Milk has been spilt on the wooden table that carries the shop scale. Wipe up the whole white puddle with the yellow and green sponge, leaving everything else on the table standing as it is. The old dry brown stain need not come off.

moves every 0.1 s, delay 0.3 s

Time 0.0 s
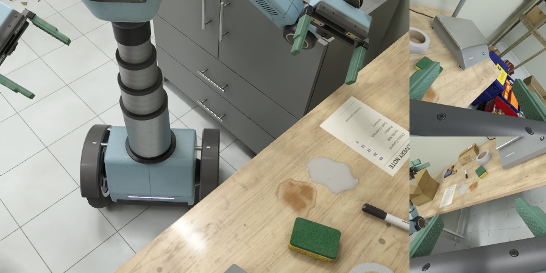C554 R432635388585540465450539423110e349671436 L555629384466532412412457519110e570676471

hold
L500502497501499500500
L501505491502497500500
L503511482505493500500
L505516474508489499497
L506520469509486499500
L506523466510485499500
L506524467511485499500
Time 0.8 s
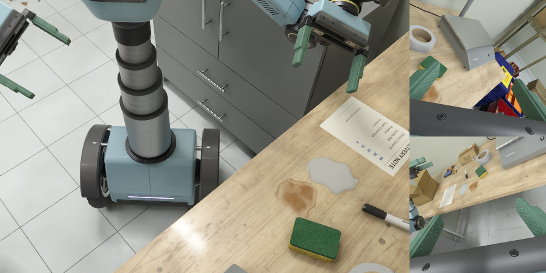C554 R432635388585540465450539423110e349671436 L556634377475539411410457507107e572673469

L506524469511485500496
L505525472510485500500
L505525473510485499500
L504525475511485499500
L503525478511484500497
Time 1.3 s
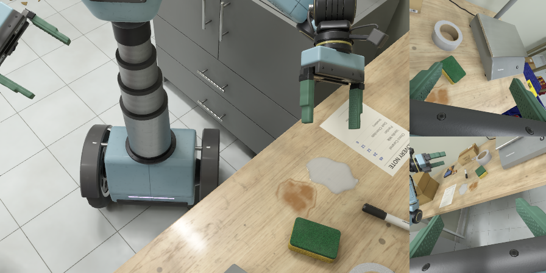C554 R432635388585540465450539423110e349671436 L559647359499556417412460474103e577664459

L502526480510484500500e485502467
L500527481510485499500
L498526483511486499500e484499469
L498525485511486499497e489491472
L497525486510485499500e491487473
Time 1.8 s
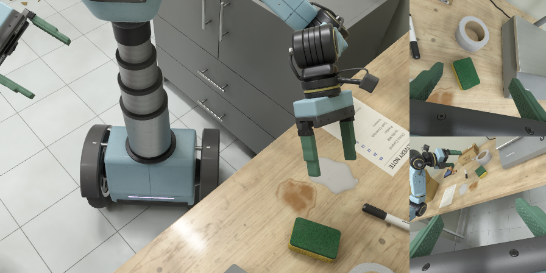C554 R432635388585540465450539423110e349671436 L561661347523571433424469442100e572663442

L496525487510485500500e489487473
L494525489511485500500e486488473
L492525490511485500497e483487472
L491524491510486499500e481489474
L491522492509487499500e479490475
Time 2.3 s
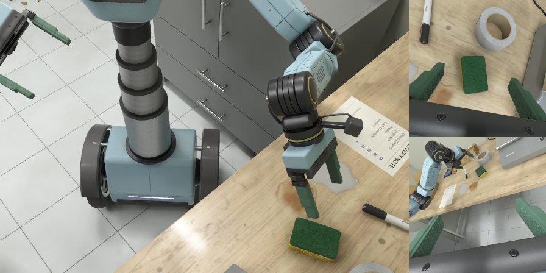C554 R432635388585540465450539423110e349671436 L559675340539582458444485419097e565657427

L492517494508489500500e481492480
L494511496506492500500e485494486
L497507498503496500500e492496492
hold
hold
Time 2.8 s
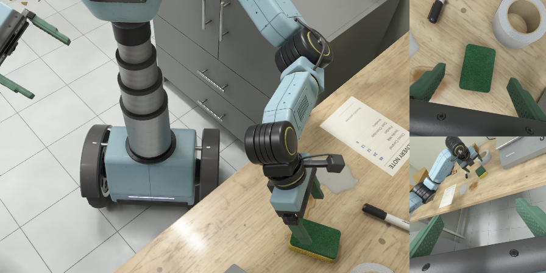C554 R432635388585540465450539423110e349671436 L555685336547586481464500407094e555652415

hold
L502504499
L505510498500500500497e502499501
L509517498e504498502
L511521496500500500497e504497502
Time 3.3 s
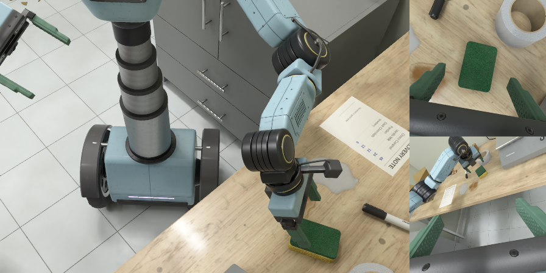C554 R432635388585540465450539423110e349671436 L555686336548586482465500406094e554651414

L510523497e503498501
L506522498499500500497e502499501
L504518498e500501501
L502513499
L500507500
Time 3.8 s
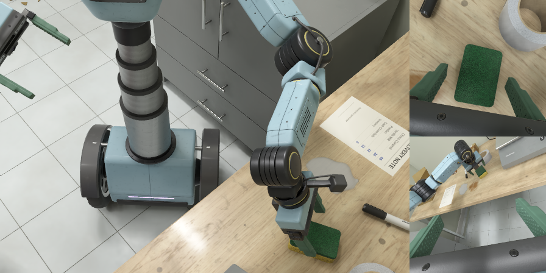C554 R432635388585540465450539423110e349671436 L560698334548586482465500406085e556650415

hold
L500500500
L500500500500500500460
L500500500500500500460
L500500500500500500461
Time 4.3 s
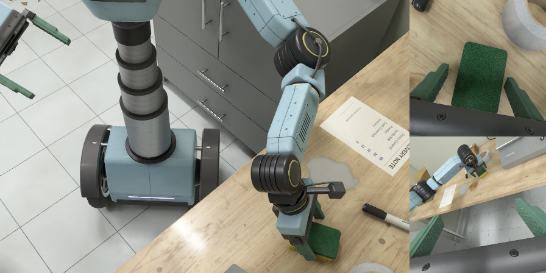C554 R432635388585540465450539423110e349671436 L560701334548586482465500406085e555651415

hold
hold
L500501500501500500495
hold
hold
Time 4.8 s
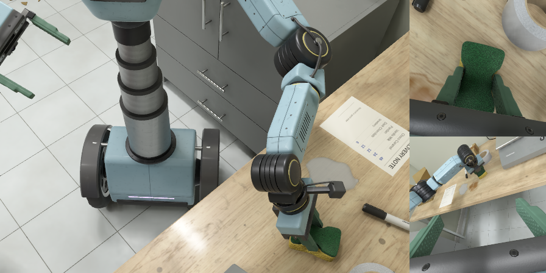C554 R432635388585540465450539423110e349671436 L560701334548586482465500406043e555651415

hold
hold
L501494502500500500490
L503486506500500500490
L507479513500501500507
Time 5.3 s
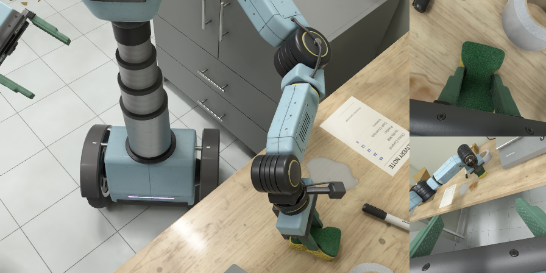C554 R432635388585540465450539423110e349671436 L560701334548586482465500406041e555651415

L506484511
hold
L500501500500500500497
hold
hold
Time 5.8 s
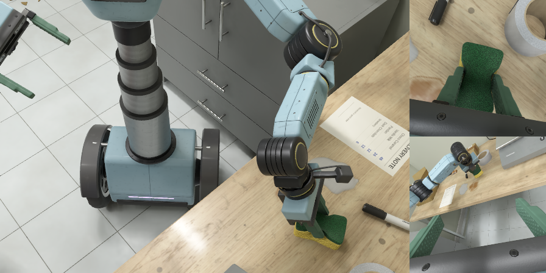C554 R432635389585540465450539423110e349671436 L562694338548586482464500407043e561649418

L503495506
L506490513500501500500
L512489525500503500500
L518492536500505500500
L522496543500507500500
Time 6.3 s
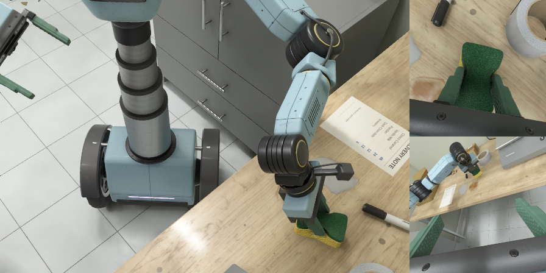C554 R432635388585540465450539423110e349671436 L563693340548586481464500407042e562649419

L523499546500508501500
L523502547500508501500
L522507545501508500500
L517519536501505500500
L512528525
